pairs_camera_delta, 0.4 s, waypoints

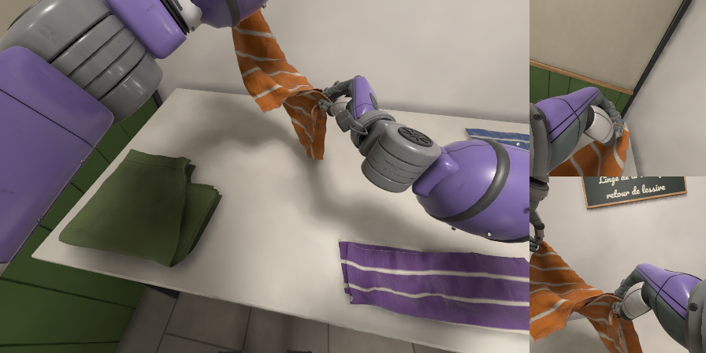R 125 -160 439, -49 -21 85, 51 -85 8, 0, tips 15 45 122, 21 56 125, 4 55 124, -13 52 122. L -56 -371 382, -1 -30 95, 100 -1 1, 0, tips 15 -46 121, 21 -57 124, 4 -56 123, -12 -55 121. Base. Head 0 52. Camera 1279, 0 -62 -79

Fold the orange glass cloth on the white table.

R: position x=+53 y=-11 z=-20 rotation rx=-2.2 ry=+3.6 rz=-5.2 thumb thumb_x=+1 thumb_y=+9 thumb_z=-4 index index_x=-1 index_y=-9 index_z=-3 middle middle_x=+0 middle_y=-2 middle_z=-1 ring ring_x=+0 ring_y=+0 ring_z=+0 | L: position x=+7 y=+18 z=+10 rotation rx=-2.3 ry=+0.5 rz=+0.7 thumb thumb_x=+1 thumb_y=-6 thumb_z=-2 index index_x=+0 index_y=+6 index_z=-2 middle middle_x=+0 middle_y=+1 middle_z=+0 ring ring_x=+0 ring_y=+0 ring_z=+0 | base forward=+0 left=+0 turn_left=+0.0 | head pan=+0.0 tilt=+0.1
